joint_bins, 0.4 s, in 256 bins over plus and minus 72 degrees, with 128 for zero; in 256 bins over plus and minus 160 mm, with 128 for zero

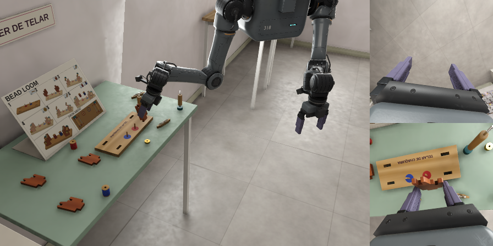R joints -2 6 81 110 -57 -108 -75, 97 -664 117, -26 -30 -92, -75 66 0, 56. L joints 29 -13 -41 80 27 -113 16, 489 -60 158, 0 0 -100, 0 100 0, 94. Torso joints 626. Base. Camera 1388 -921 952, -78 27 -57, 32 95 1

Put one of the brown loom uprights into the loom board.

88 134 119 129 121 147 157 125 128 128 128 128 128 128 128 255 128 128 128 128
